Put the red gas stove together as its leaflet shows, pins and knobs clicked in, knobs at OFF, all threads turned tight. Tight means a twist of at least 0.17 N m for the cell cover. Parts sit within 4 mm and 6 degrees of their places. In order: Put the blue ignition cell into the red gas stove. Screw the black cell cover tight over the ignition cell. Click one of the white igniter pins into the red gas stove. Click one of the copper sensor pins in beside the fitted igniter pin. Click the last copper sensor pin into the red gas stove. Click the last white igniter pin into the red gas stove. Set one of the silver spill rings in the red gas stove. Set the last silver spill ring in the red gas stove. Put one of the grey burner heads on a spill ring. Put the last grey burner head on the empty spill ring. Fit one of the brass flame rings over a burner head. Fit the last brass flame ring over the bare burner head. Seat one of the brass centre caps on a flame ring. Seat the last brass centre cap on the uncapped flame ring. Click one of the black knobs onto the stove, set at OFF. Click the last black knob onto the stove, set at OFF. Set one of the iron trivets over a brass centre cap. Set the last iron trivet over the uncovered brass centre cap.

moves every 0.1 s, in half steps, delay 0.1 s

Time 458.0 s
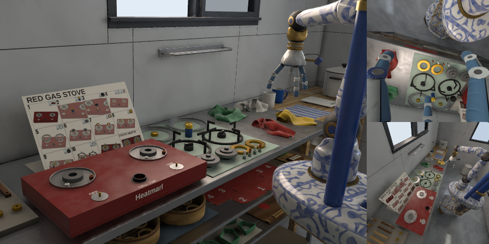C519 R607578590501600500414500448142t500418647i571541647m429541647e637509515

hold
Rt500506500i495497500m505497500
R500498500t500512500i490494500m510494500
Ri490494500m510494500
Rt500509499i491495499m509495499
Rt500506500i491495500m509495500
Rt500506500i490495500m510495500
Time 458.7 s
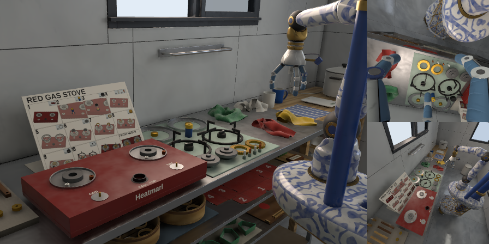C519 R607578590501600500414500448117t500433646i557533647m443533647e637509515

Rt500506500i490494500m510494500
Rt500507500i490494500m510494500
Rt500507500i490494500m510494500
Rt500508500i490494500m510494500 B501503502
Rt500508500i490494500m510494500 B503511508
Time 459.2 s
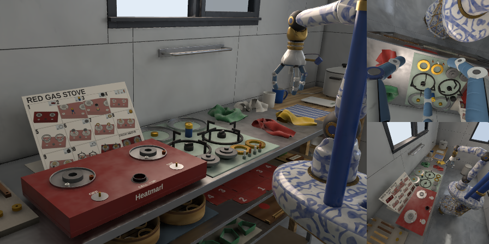C519 R606578590501600499414500448088t500443647i543525647m457525647e637509515

Rt500509500i490494500m510494500 B506523516
Rt500509500i489494500m511494500 B509534524
Rt500509500i495497500m505497500 B512544530
Rt500512500i495497500m505497500 B513551535
Rt500512500i497498500m503498500 B514555538
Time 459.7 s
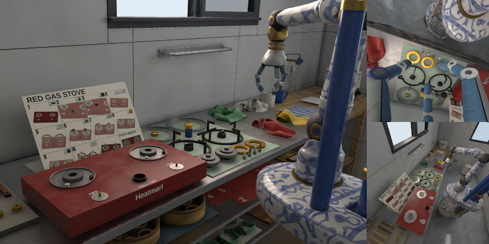C519 R579578580501600499420500440061t500456647i531518647m469518647e617509509

Rt500502500 B514557540
Rt500512497i482490494m518490494 B514556539
Rt500503500i499500500m501500500 B513552536
Rt500509498i491495497m509495497 B512545531
Rt500499501i508505502m492505502 B510536526
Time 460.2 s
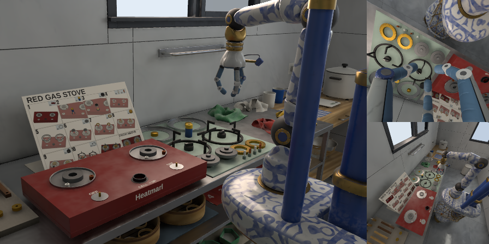C519 R541578561501600500429501430041t500468646i523513645m477513645e589509497

Rm494503501 B507525518
Ri507504502 B503514510
hold
hold
hold
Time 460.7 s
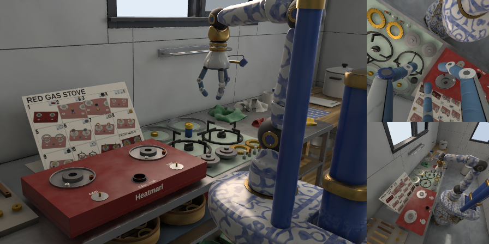C519 R533578556501600500431500427049t500467646i528517647m472516646e582509493

hold
hold
hold
hold
R497498505
R491498518503502495500
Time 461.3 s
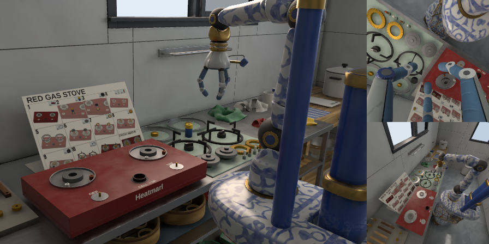C519 R532578556501600500431500427050t500467646i528517647m472516646e582509493

R480496534507502493500
R469496552508502490500
R459500568510502488500
R450508584510504486500
R444518595508504488500e421518581
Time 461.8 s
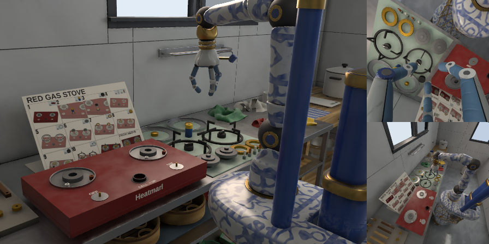C519 R523578572511599506430512430050t500467646i528517647m472516646e566510504

R442532606506504491500e430528598
R447546615503504495500e440540610
R449558615502506500500e451552614
R459566615499508506500e468564617
R473572612498512511500e485570612
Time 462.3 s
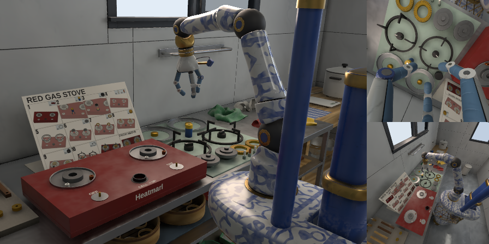C519 R509591602516599506427516434050t500467646i528517647m472516646e550522535

R488572606499514514500e500572606
R501568595497514517500e512570591
R511562583497516517500e520564578
R515552571497516515500e521558563
R515538552498512513500e520544545
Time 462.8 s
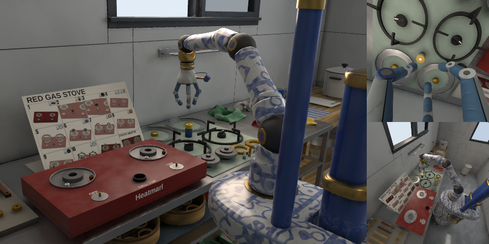C519 R509608626504600500417503444050t500467646i528517647m472516646e553542559

R514526532499508508500e517526525
R507512515e510510510
Re505502503
hold
hold
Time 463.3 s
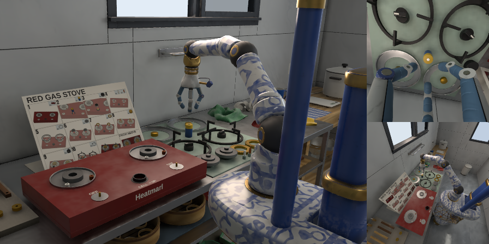C519 R511612631500600500415500447050t500467646i528517647m472516646e555545563

hold
R502510500500502500500
R502526500
R500542498500500498500
R500552498500500498500
R500544498
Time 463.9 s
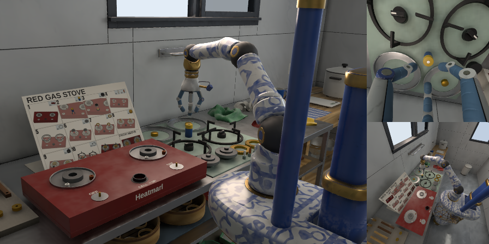C519 R511618630501600500415501448050t500467646i528517647m472516646e555547563

R502530500
R502514500
R500504500
hold
hold
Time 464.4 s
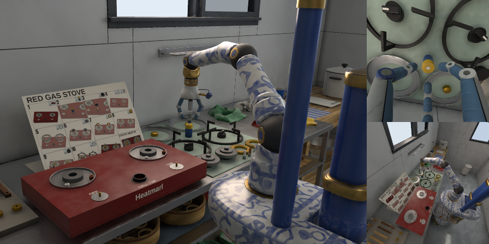C519 R511624630501600500414501448050t500467646i528517647m472516646e555548564

R500510500
R500522500
R500528500
R500526500
R500520500
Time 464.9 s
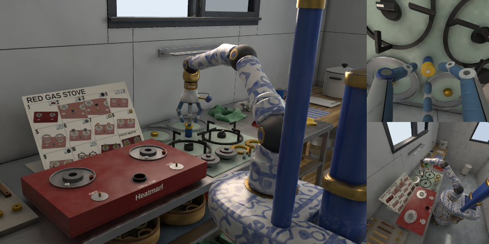C519 R511630630501600500414501448050t500467646i528517647m472516646e555549565

R500512500
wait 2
R500500500
hold
Rt500502500i497498500m502499500
Rt500504500i495497500m504498500
R500500500t500504500
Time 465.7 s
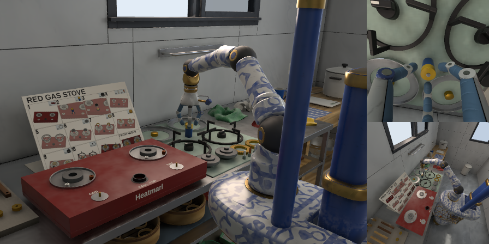C519 R511631630501600500414501448046t500469646i526515647m473516646e555550565

Rt500504500i495497500m504498500
Rt500504500i495497500m504498500
Rt500504500i495497500
Rt500504501i495497500m504498501
Rt500504500i495497499m503498500
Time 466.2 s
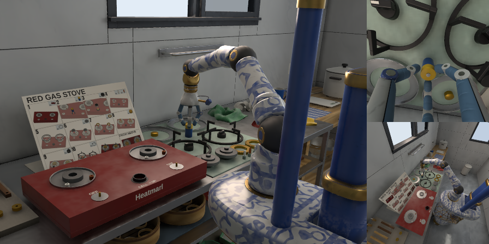C519 R511631630501600500414501448033t500475646i520512647m478513646e555550565

Rt500505500i500500499m504498500
Rt500506500m501499500
Rt500504499i494497498m505497498
Rt500506497i488493495m510494495
R498498500i486492495m511493495
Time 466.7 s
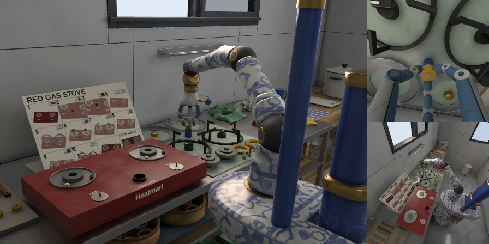C519 R511631631501600500414501448029t500479647i519511646m480512647e555550565

R500486500t500506497i488493495m511495495
R500470498m511496496
R496450489i489495495
R492434477
R487430449t500508497i488494495m512496495
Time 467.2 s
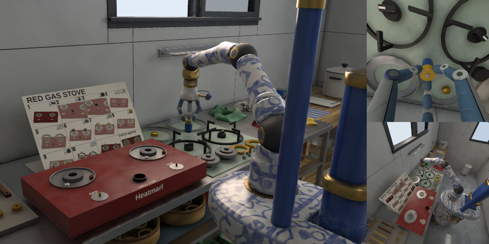C519 R510624629501600500414501448028t500478646i518510646m480511646e555547564

R482436424498500498500t500509496i486493494m514495494
R477452405t500510496i485493493m515494494
R471472395
R473484391t500509496m515493493
R472490389
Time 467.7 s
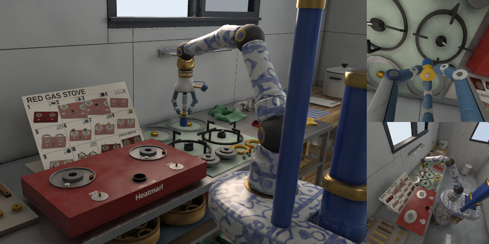C519 R504611603502600500415501448027t500479646i518510647m480511646e557528546

R472494387
R470494389
R473494391
R472494389
R470494389
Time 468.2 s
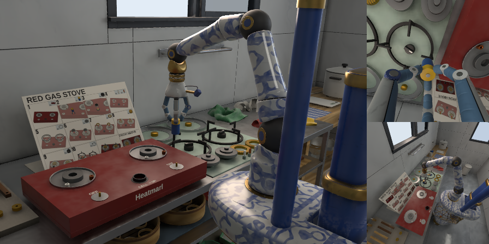C519 R496610573502600500415502448027t500479646i518510647m480511646e557518529

R471494391
R473494391i484493492m515494493
R473494391
R473494391
R471494391
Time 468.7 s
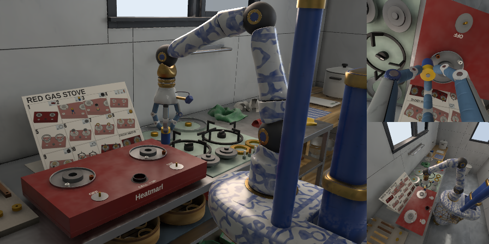C519 R488608543502600500415502448027t500479646i518510647m480512646e557513516

R471494391
R471494391
R473494391496500501500
R473496391
R473496391
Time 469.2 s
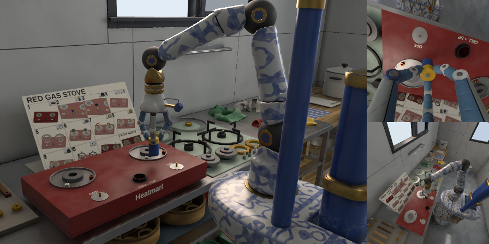C519 R481607513502600500415501448027t500479646i518510647m480512646e554512509

R473498393e475508498
R477502407i484494492m516495493
R482506430
R488512455
R495516481
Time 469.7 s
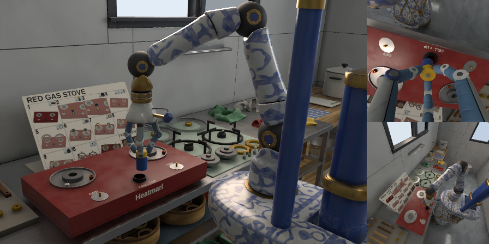C519 R475609491502600500415501448027t500479646i518511647m481512646e547514509

R499510496
R500504500
hold
hold
Rt500507497m515494493
R500502502
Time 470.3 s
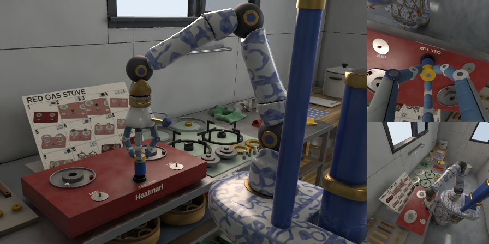C519 R475610491501600499415501448027t500479646i518511647m481512646e546515509

R500506502498500500500
R500508502498500502500
R498508502498500502500
R498508502i483495492
R500510502
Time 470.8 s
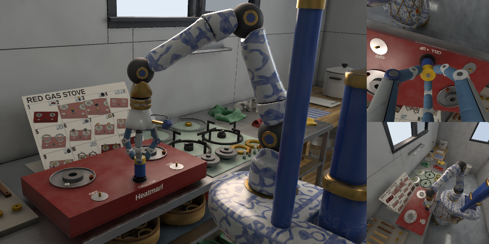C519 R475613491500600498415499448027t500479646i518511646m481512646e546515510

R502510500
R500510500
R500510500
R500508500
R502508500
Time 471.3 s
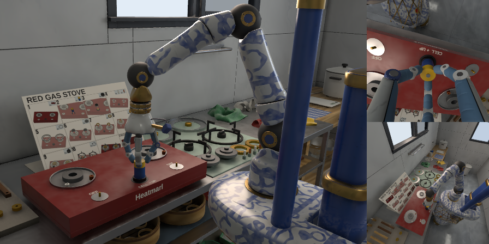C519 R475616491500600498415499448027t500479646i518511646m480512646e544516510

R500510500
R500510500
R500510500
R500510500
R500510500
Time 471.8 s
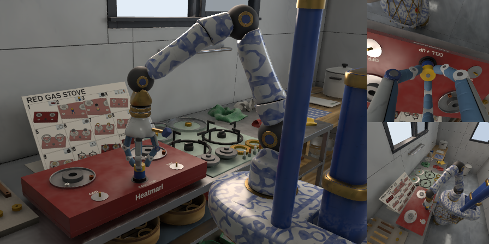C519 R475618491500600498415499448027t500479646i518511646m480512646e543516511

R502510500
R502510500
R500510500
R500510500
R500510500
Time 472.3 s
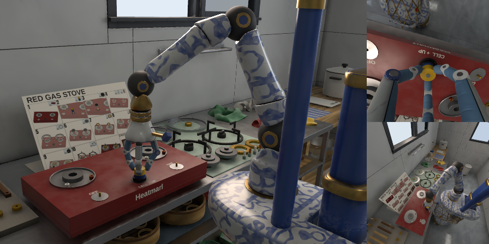C519 R475622491500600498415499448027t500479646i518511646m480512646e541517512

R500510500
R500510500
R502508500t500506498m516495493
R502506502
hold
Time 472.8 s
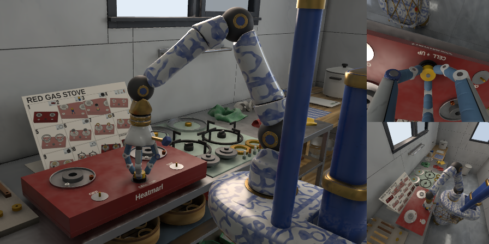C519 R475625491500600498415499448027t500479646i518511646m480512646e540518512

hold
R500500500i485495493m514495494
Rt500502499i493498497m507498498
Rt500499500i500500501m500501500
R500498500i501501500m499501500
R500496500t500498500i501501500m498501500
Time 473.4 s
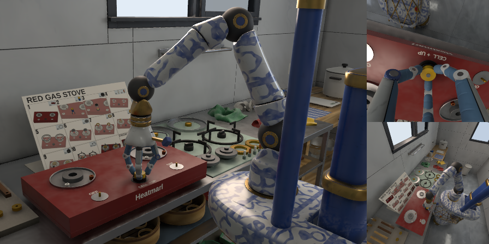C519 R475625491500600498415499448030t500478646i520512647m480513647e540518512

R500494500t500498500i501501499m498501500
R501484504t500492500i507504500m493503500
R500474510t500487500i512506500m489506500
R500472535t500485500i513507500m488506500
R501476561500498500500
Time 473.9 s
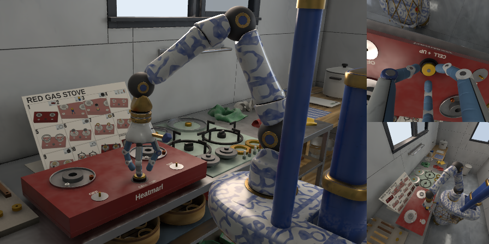C519 R475621493500600498415499448047t500468646i527516647m472517646e543516512

R503484585m495502500
R503492599502498500500
R503500607502498500500
R503504607502496500500
R503504607
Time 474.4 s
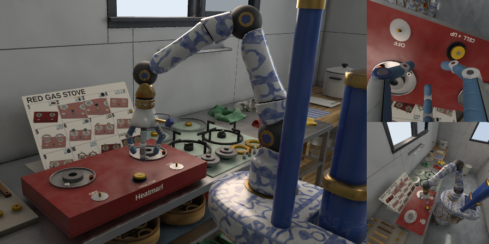C519 R475618518500600498416499446063t500460646i534520647m466520647e547517519

R503504607502498500500
R503506607
R504506605502498500500
R504504605502496500500
R502504605
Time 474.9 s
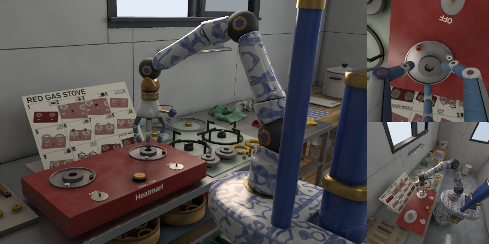C519 R476619547501600498417500444063t500460646i534520647m466520647e546522531

R502506605502498500500
R503506607502498500500e497534553
R502508605
R502512605502498500500
R502522601502496500500
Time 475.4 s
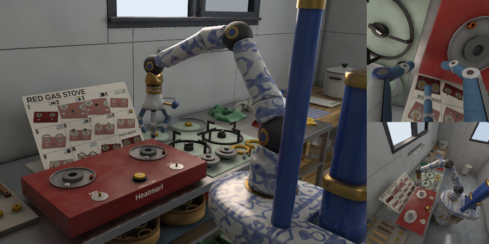C519 R477621576502600498418500442063t500460646i534520647m466520647e545532546

R503532597
R502542571502498502500
R500548545
R500542520
R499530504
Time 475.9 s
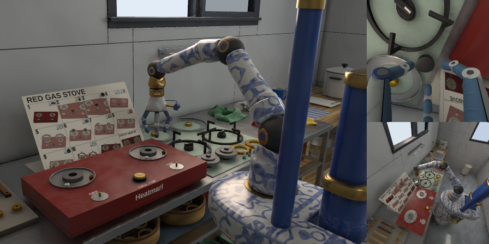C519 R478631596502600498420500441063t500460646i534520647m466520647e541543555

R500514498
hold
hold
R502510500502500500500
R502522500
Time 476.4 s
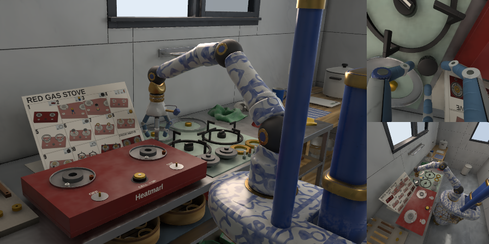C519 R478634596501600499419501441063t500460646i534520647m466520647e541544555

R502528500502500502500
R502526500
R500518500
R500512500
hold
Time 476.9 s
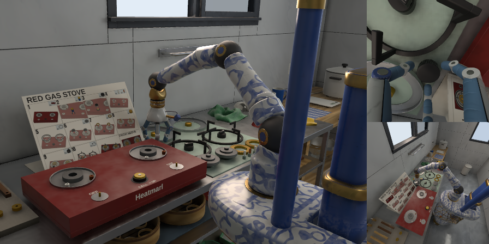C519 R478641596501600501420501441063t500460646i534520647m466520647e540545556

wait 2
Rt500504500i496497500m504497500
R498500500
Rt500504500i496497500
Rt500504500i496497500m504498500
Rt500504500i496498500m504498500
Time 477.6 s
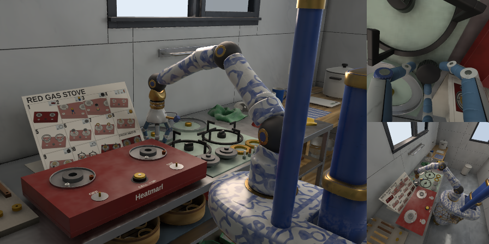C519 R478641596501600501420501441054t500464646i530517647m469517647e540546556

Rt500504500i495498500m504498500
Rt500504500i495498500m504498500
Rt500502500i496498499m504498499
Rt500508497i489493495m512493495
Rt500515495i481488491m520489491
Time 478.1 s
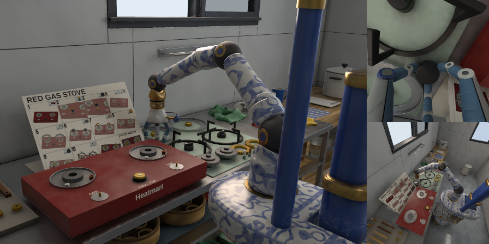C519 R478641596501600501419501441047t500468647i527516647m472516647e540546556

R500492500t500517494i478487490m522487490
R500480500t500517494i479488490m521488491
R502464498500492500500
R501446494500478500500
R502430479500462498500
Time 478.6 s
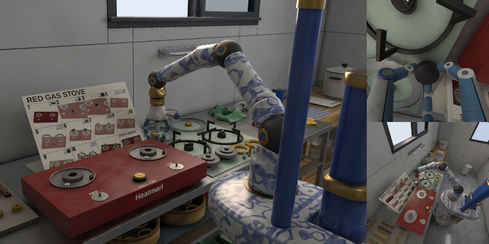C519 R478636596501600501422501437044t500469646i525514646m474515646e542542555

R503422459498446498500
R505428436498438500500
R506444418498436500500
R506464406500436500500
R505482400498436500500e527466469
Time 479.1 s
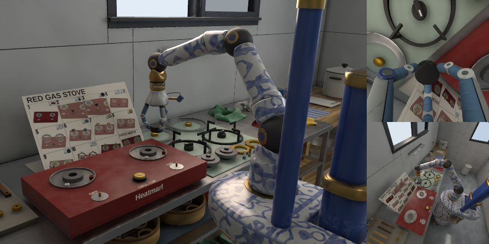C519 R479618580501600501465501406044t500469646i525514646m474515646e550530545

R504492396498436498500e522474474
R502498394498436498500
R498500395498438500500
R496502397498438500500
R496502395498436500500m519488492
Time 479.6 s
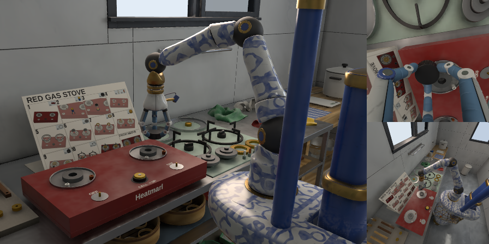C519 R479617552501600501524501403044t500469646i525514646m474515646e553523538

R493500394498436500500
R494500396498436498500
R494500397498436498500
R492500398496438501500
R492502396496438501500
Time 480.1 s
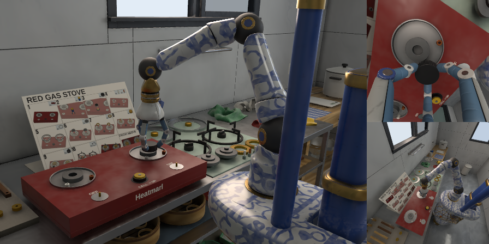C519 R478617524501600501576499435044t500469646i525514646m474515646e550522534

R490502396498436500500
R490504396498436500500i481487491
R491506406498444498500
R492508422498456498500
R493512446498472500500
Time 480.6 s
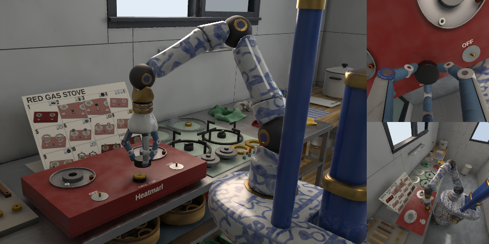C519 R475618497502600500599498486044t500469646i526514646m474515646e539526532

R497516472498488500500
R500516490
hold
hold
hold
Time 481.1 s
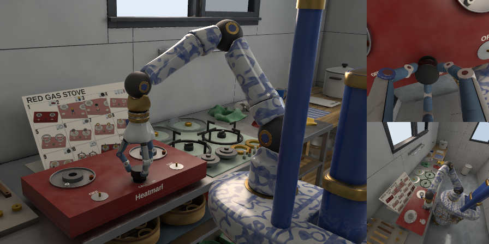C519 R474621491502600500600498495044t500469646i526514646m474515646e536527532

hold
R499504504503500504500
R499508506505500505500
R501510504t500517493i480488491m518487492
R500510502502500502500
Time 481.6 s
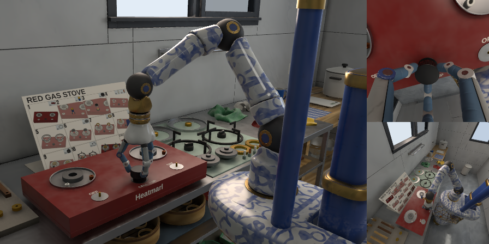C519 R474623492500600502600500494044t500469646i526514646m474515646e537526531

R500508500
R502506500500508500500
R500504500500544500500
R498502500500584502500
R498502502500604502500
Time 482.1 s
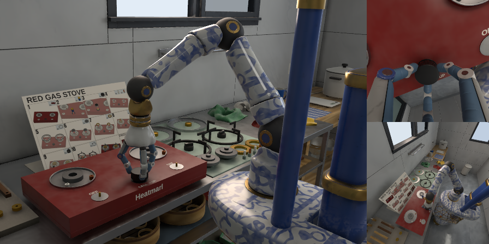C519 R474624492500600503593501464044t500469646i525514646m474515646e537524527

R499502504498608502500
R499502504498608502500
R499502504500608502500
R499502504500608502500t500516494m520486491
R499502506500610502500
